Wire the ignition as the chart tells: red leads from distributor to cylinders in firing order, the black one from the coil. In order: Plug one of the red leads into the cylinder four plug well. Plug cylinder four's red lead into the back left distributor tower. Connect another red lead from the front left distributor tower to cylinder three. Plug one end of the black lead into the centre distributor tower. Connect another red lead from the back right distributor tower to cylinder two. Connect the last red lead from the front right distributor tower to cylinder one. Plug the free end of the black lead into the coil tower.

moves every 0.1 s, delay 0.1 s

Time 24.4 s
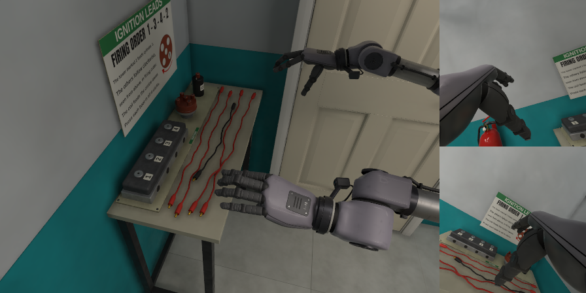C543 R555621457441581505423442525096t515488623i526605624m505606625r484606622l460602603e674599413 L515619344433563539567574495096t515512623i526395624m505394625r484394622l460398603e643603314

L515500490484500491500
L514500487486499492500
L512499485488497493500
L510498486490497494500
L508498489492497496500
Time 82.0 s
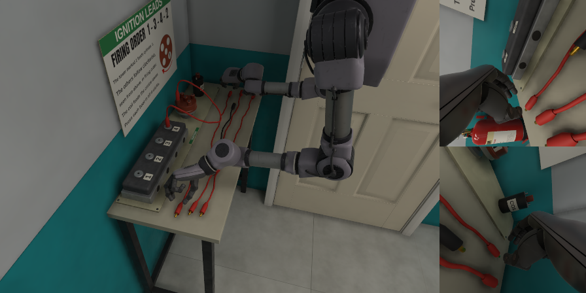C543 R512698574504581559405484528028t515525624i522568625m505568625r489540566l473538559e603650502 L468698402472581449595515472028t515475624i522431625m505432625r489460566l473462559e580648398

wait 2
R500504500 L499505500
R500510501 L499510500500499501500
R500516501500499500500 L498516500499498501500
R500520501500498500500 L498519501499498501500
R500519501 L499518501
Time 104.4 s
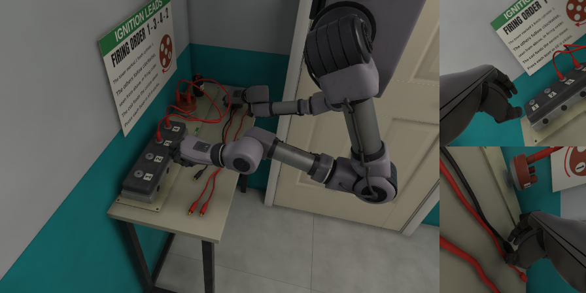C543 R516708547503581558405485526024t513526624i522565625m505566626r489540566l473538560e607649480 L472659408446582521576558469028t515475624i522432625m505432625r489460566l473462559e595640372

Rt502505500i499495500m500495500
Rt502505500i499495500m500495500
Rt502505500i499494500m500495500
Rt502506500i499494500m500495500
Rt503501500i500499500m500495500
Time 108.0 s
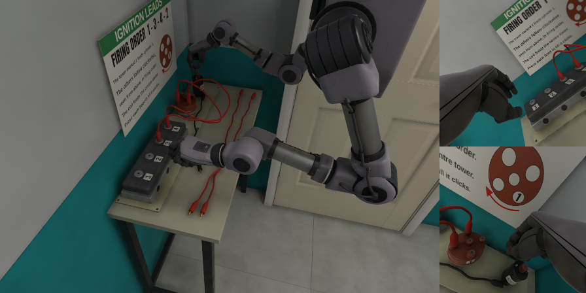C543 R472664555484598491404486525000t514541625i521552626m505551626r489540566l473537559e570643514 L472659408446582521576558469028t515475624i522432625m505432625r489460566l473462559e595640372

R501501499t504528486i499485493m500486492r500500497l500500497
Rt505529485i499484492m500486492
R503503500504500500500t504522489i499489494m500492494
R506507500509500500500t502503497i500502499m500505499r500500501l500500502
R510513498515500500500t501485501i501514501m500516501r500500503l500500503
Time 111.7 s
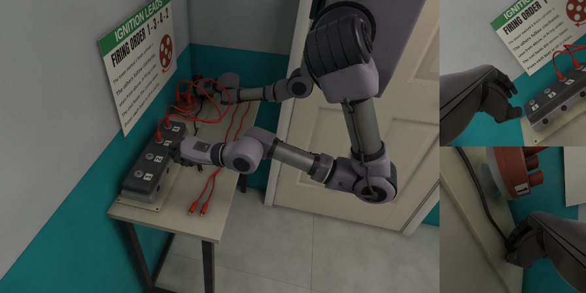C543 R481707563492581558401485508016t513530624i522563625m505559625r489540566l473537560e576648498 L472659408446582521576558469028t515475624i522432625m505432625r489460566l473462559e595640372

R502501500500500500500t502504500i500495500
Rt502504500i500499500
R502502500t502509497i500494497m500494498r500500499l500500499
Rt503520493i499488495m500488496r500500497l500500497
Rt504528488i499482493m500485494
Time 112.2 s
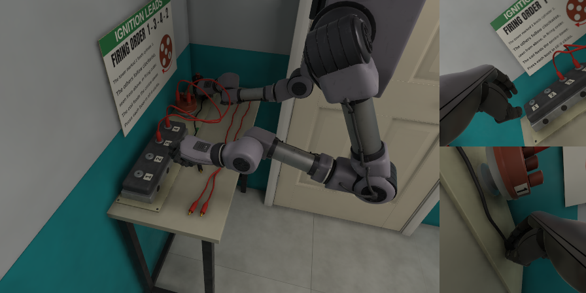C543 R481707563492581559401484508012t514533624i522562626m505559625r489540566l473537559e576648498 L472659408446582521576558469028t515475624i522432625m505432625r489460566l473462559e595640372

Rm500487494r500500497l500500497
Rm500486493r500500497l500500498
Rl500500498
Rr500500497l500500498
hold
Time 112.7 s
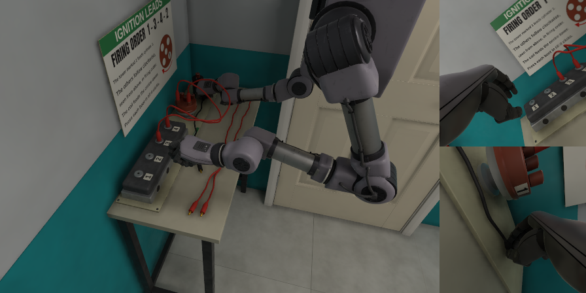C543 R481707563492581559402484508009t513535623i522560625m505558625r489540560l473537554e576648498 L472659408446582521576558469028t515475624i522432625m505432625r489460566l473462559e595640372

Rr500501497l500501498
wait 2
R502492497499501500500r500501499l500501499
R503479493498502500500
R502461492492504502500
R501446493486505504500t504524490i499485495m500487494r500501499l500501499
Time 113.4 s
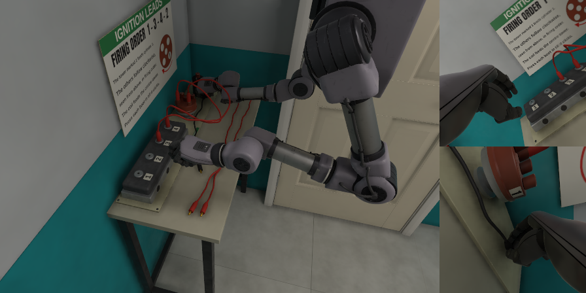C543 R482702561493582557402484510009t513535624i522560625m505558625r488542557l472539552e578648494 L472659408446582521576558469028t515475624i522432625m505432625r489460566l473462559e595640372

R498435497480505505500t505527488i499484494m500486493
R497435500477502504500
R493439499475497504500
R490451496474493504500
R487467491471492505500
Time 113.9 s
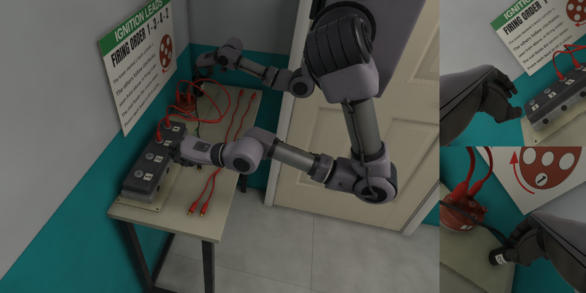C543 R480674558488595528404482519009t513535623i522560625m505557625r488543556l472540551e577648501 L472659408446582521576558469028t515475624i522432625m505432625r489460566l473462559e595640372

R484481489469493505500
R483493488469495504500
R482498488468498503500
R483501488468500501500
R484503487468501500500
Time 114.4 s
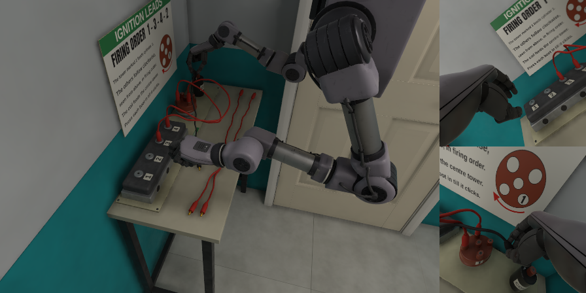C543 R471665550480593470403485519009t513535623i522560625m505557625r488543556l472540551e572641522 L472659408446582521576558469028t515475624i522432625m505432625r489460566l473462559e595640372

R485505486468501500500
R487507484470501499500
R489510482474501500500
R492511481479501501500
R495510484484501501500t504523491i499485494m500487493
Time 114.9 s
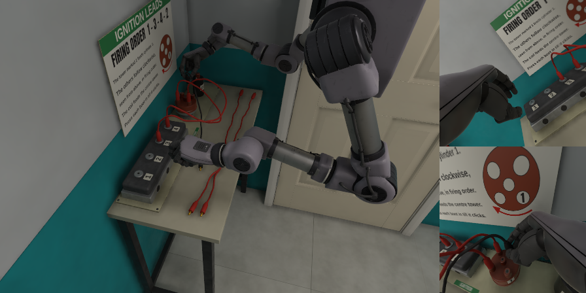C543 R465667541481570431403497524009t513535623i522560625m505557625r488543556l472540551e567637526 L472659409446582521576558469028t515475624i522432625m505432625r489460566l473462559e595640372

R497506489490501500500t505525490i499484494m500486493
R498503495495501500500t505526489m500485492
R499502498t505523491i499486495m500487493
Rt504518494i499489496m500490495
hold
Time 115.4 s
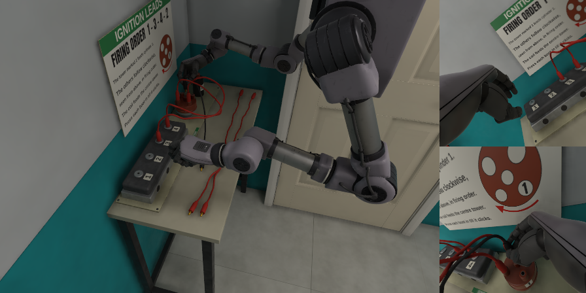C543 R463670535479557421403500526009t513535624i522560625m505557625r488543556l472540551e566637525 L472659408446582521576558469028t515475624i522432625m505432625r489460566l473462559e595640372

Rt504518493
Rt504519493
hold
hold
R500505499499500501500
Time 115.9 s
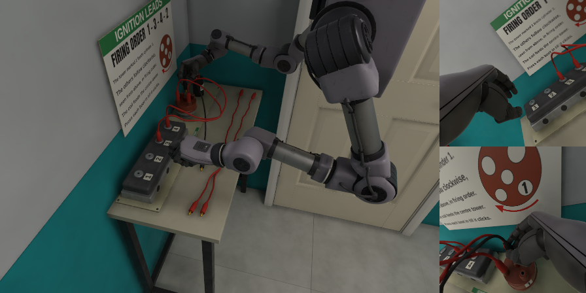C543 R463670535479558421403500526009t513534624i522560625m505557625r488543556l472540551e566637525 L472659408446582521576558469028t515475624i522432625m505432625r489460566l473462559e595640372

R499510497498500501500
R498512496497500501500
R498509497498500501500t505522492i499487495m500488493
R499505499499500501500t505524490i499486494m500487492
Rt505527489i499484494m500485492
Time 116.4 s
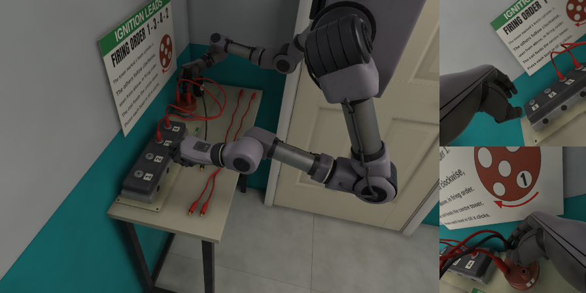C543 R463674534478555419403499525009t513534624i522559625m505557625r488543556l472540551e565637525 L472659408446582521576558469028t515475624i522432625m505432625r489460566l473462559e595640372

Rt504520492i499489496m500489494
Rt505519493i499490496
hold
hold
hold
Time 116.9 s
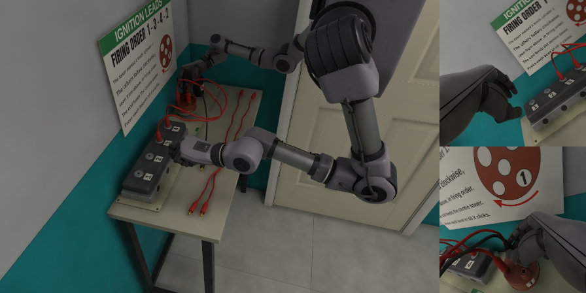C543 R463674534478554419403499526009t514534624i522559625m505557625r488543556l472540551e565637525 L472659408446582521576558469028t515475624i522432625m505432625r489460566l473462559e595640372

R501500501
R501502501
R500505501
R500506500
R500505500t504521492i499489496
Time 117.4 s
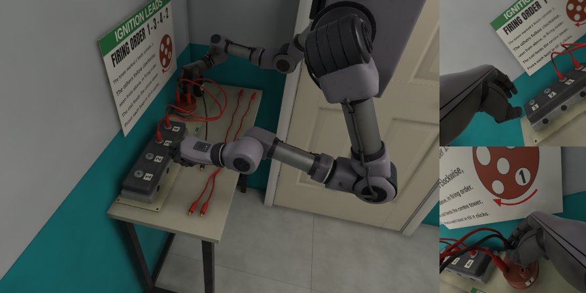C543 R463675534478554419403499526009t514534624i522559625m505557625r488543556l472540551e565637525 L472659408446582521576558469028t515475624i522432625m505432625r489460566l473462559e595640372

R500504500t504519493
Rt503520492
Rt503523491i499487495m500488494
Rt503526489i499486495m500487493
Rt503528488i499485494m500486492
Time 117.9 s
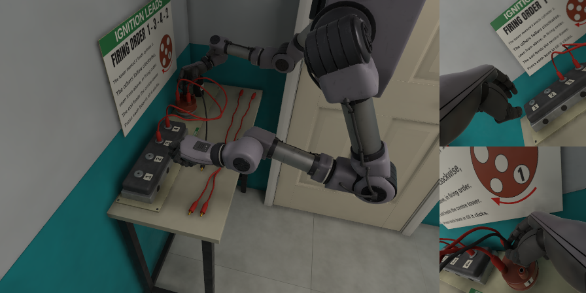C543 R463676534478554419403499526009t514534624i522559625m505557624r488543556l472540551e565636525 L472659408446582521576558469028t515475624i522432625m505432625r489460566l473462559e595640372

hold
Rt504527489
hold
hold
R501501500
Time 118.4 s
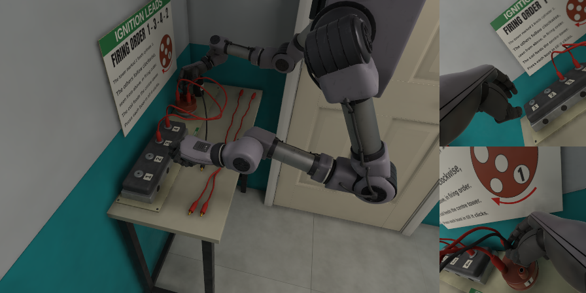C543 R463676534478554419403499526009t514534624i522559625m505557624r488543556l472540551e565636525 L472659408446582521576558469028t515475624i522432625m505432625r489460566l473462559e595640372

R500500500
R500498500
R500496500t503524490i499487495m500487493
Rt502518494i499490497m500490495
Rt503518494
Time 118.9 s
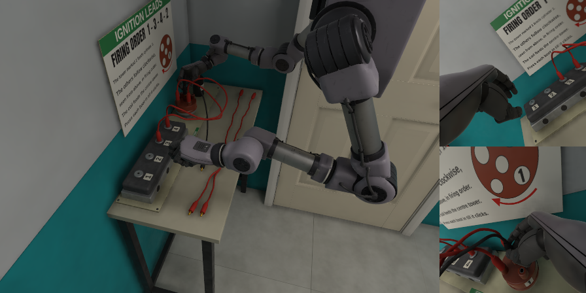C543 R463675534478554419403499526009t513534623i522559625m505557625r488543556l472540551e565637525 L472659408446582521576558469028t515475624i522432625m505432625r489460566l473462559e595640372

Ri499490496m500489494
hold
hold
hold
Rt505520493i499491497
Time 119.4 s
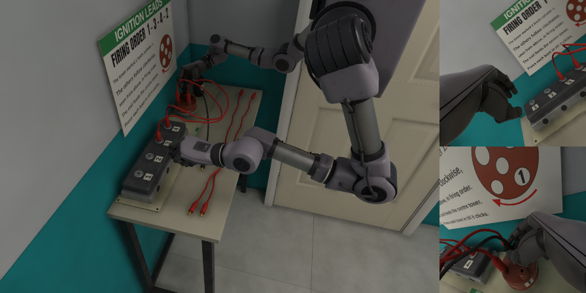C543 R463675534478554419403499526009t512533624i521558625m505557625r488543556l472540551e565637525 L472659408446582521576558469028t515475624i522432625m505432625r489460566l473462559e595640372

hold
hold
R500500500498500499500
R500501500
R499502500
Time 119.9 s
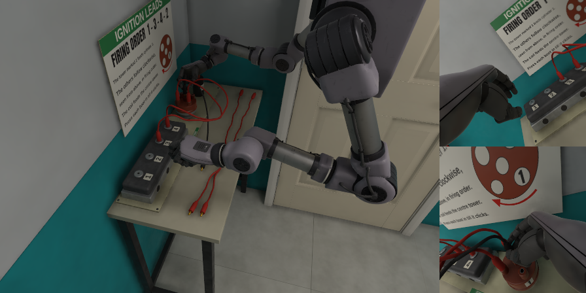C543 R463675534478553418403500526009t513533624i521559625m505557625r488543556l472540551e565636526 L472659408446582521576558469028t515475624i522432625m505432625r489460566l473462559e595640372

R499504499
R500504499
R500503500
hold
hold
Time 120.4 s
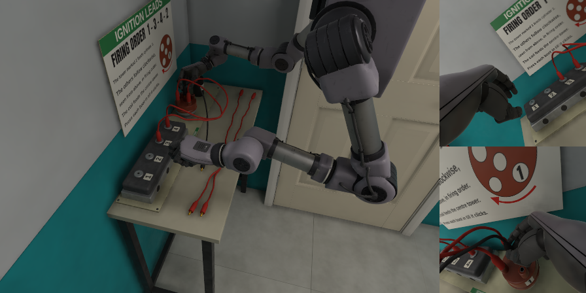C543 R463677534478553418403500525009t513533624i521559625m505557624r488543556l472540551e564636526 L472659408446582521576558469028t515475624i522432625m505432625r489460566l473462559e595640372

R500501500
hold
hold
R502503498
R503506497
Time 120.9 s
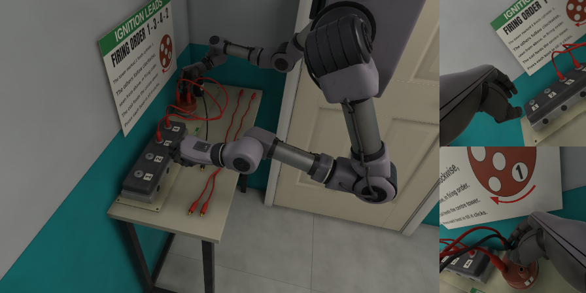C543 R462677534478553418403500526009t513533624i521559625m505557624r488543556l472540551e564636526 L472659408446582521576558469028t515475624i522432625m505432625r489460566l473462559e595640372

R503507497t504521492i499490496m500489494
R504508497t504524491i499488496m500488494
R504508498t505527489i499487495m500486492
R504509498t505528488i499486495m500485492
R505510497
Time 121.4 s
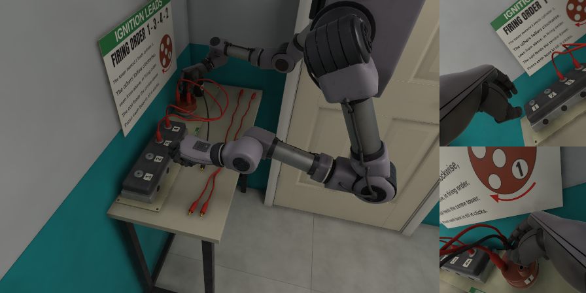C543 R463678534478553418403499526009t513534624i521559625m505557624r488543556l472540551e565636525 L472659409446581521575558469028t515475624i522432625m505432625r489460566l473462559e595640372

R506511496
R506511496
R506511496t505526489i499485494
hold
hold
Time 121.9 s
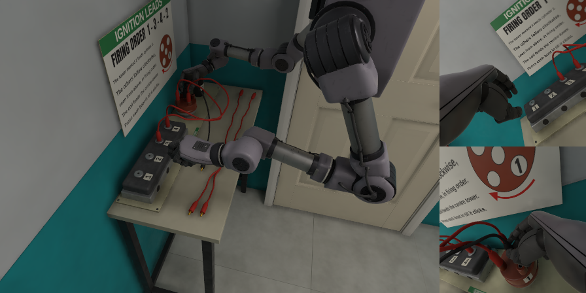C543 R463680534477553418403499526008t514535623i522560626m505558625r488543556l472540551e565637525 L472659409446581521575558469028t515475624i522432625m505432625r489460566l473462559e595640372

R505507497500500499500t502513496i499492497m500491496
R503505498500500500500t499500500i500499500m500499500
R502503499t500499500i500501500m500501500
R500501500
R499499500t500499500m500501500
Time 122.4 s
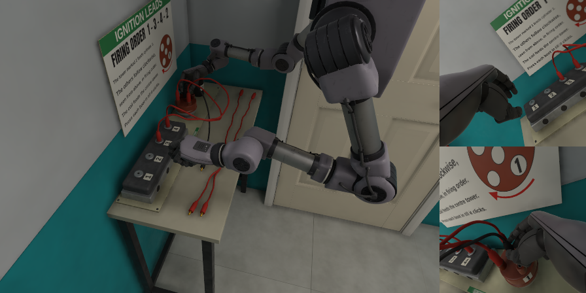C543 R463680534477553418403498526011t513534623i522562626m505559625r488543556l472540551e565636525 L472659408446582521576558469028t515475624i522432625m505432625r489460566l473462559e595640372

R499497501t500499500i500500499m500502500
R502491509t500495500i500505500m500505500 L501504497499499499500
R506483517t501491500i501508499m500508500r500498505l500499504 L502508494497497498500
R516473515504499500500t501493501i501506500r500499505 L504514491494496496500
R526469507509499499500t501497501i500502500r500500506l500499505 L505518488492494495500
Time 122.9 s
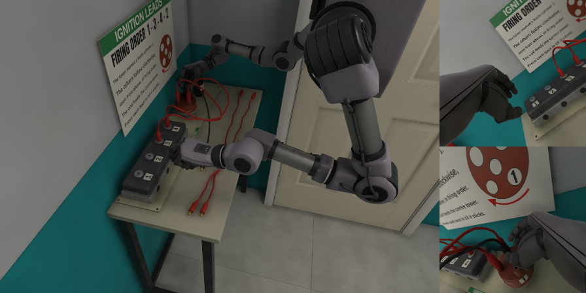C543 R465675538477553419403498526025t514527624i522568625m505566625r488541559l472539553e565636528 L473661407447583518577556470028t515475624i522432625m505432625r489460566l473462559e595640372

R535478503517502498500r500499505l500499504 L506520484491493495500
R539490506524505498500r500499504l500499504 L506520484491493495500
R539502509528508499500r500499503 L505521485490494495500
R539509510530510499500 L505522485490494495500
R540515510530511499500 L505521484489494495500
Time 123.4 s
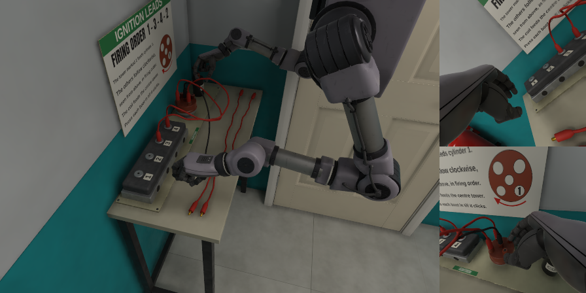C543 R485670544473583452406488533027t514525625i522568625m505568625r489540566l473538559e593644523 L476673397455589497586542471028t515475624i522432625m505432625r489460566l473462559e597639374

R539519510530512499500 L505521484489494495500
R538523508529513498500 L505521485489494496500
R537526504528513496500 L505522485489495496500
R535528500527511493500 L506522485488495496500
R533529499527509490500 L505521485488496497500
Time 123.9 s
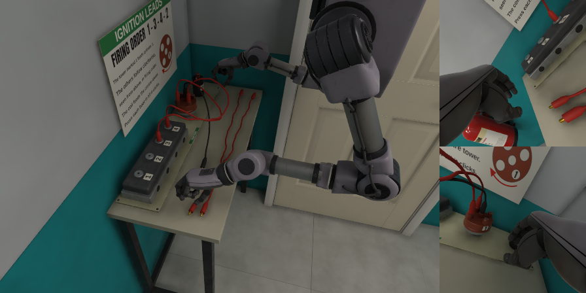C543 R502680550471596499413475542027t515525625i522568625m505568625r489540566l473538559e607649505 L479683389463590478591530472028t515475624i522432625m505432625r489460566l473462559e597639374

R532529498528506487500 L505521485487496497500
R531529496528501485500 L505521485488497497500
R527527496526497484500 L504520487488497497500
R522523497522495484500 L504518488489498498500
R517518498518494486500 L504515490491499498500
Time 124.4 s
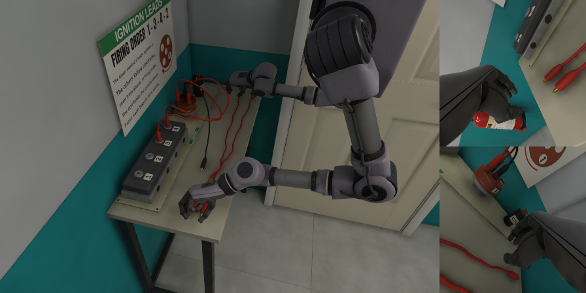C543 R520694551495588548408478532027t515525625i522568625m505568625r489540566l473538559e614648481 L482694381470584454594519473028t515475624i522432625m505432625r489460566l473462559e595640373

R513513497513494489500 L503512492493499499500
R507507498507496494500 L502507496496499499500
L501503499
R500501501
hold
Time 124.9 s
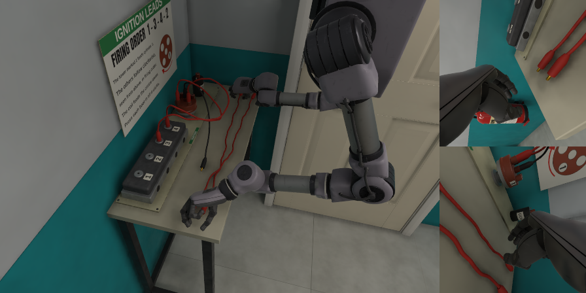C543 R523697550501581558404484524027t515525625i522568625m505568625r489540566l473538559e615648479 L483697378472581448595515473028t515475624i522432625m505432625r489460566l473462559e594640373

B500499499
B501493489
B503482472
B505473458
B505470456
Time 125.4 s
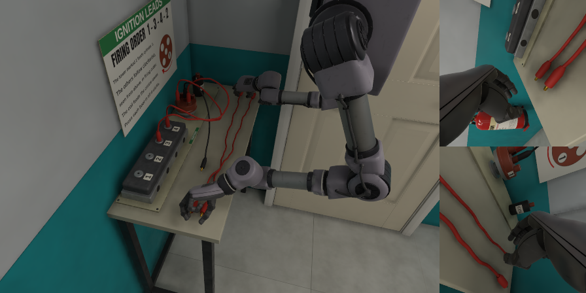C543 R530698557504581558406484529027t515525625i522568625m505568625r489540566l473538559e617648481 L481697387470581450593515468028t515475624i522432625m505432625r489460566l473462559e592640375

L500500501 B504477465
B502489483
hold
hold
hold
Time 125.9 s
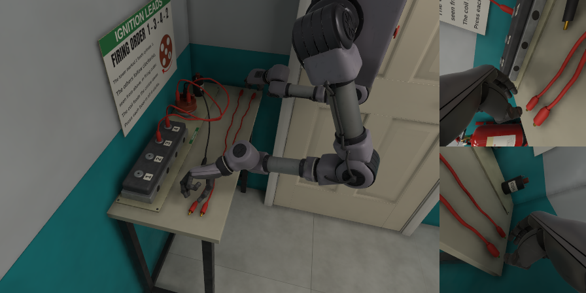C543 R542698569508582557408484536027t515525625i522568625m505568625r489540566l473538559e624648487 L479697404466581452591515461028t515475624i522432625m505432625r489460566l473462559e588640384

hold
hold
hold
R500505500 L500505501
R500510501 L499510502
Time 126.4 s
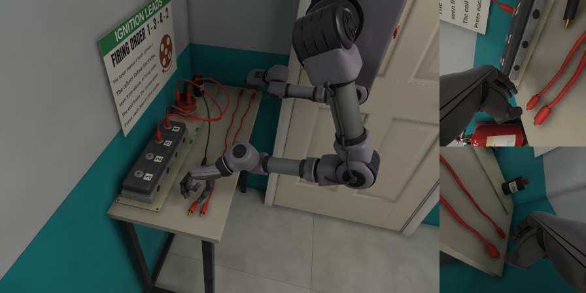C543 R542698569508581557408484536027t515525625i522568625m505568625r489540566l473538559e624648487 L480698404466581453591515461028t515475624i522432625m505432625r489460566l473462559e588640384

R500516501 L498517502499499501500
R500520501 L498520502
R500520501 L499520502
R500516500 L499516502
R500511500500500500500 L499511501
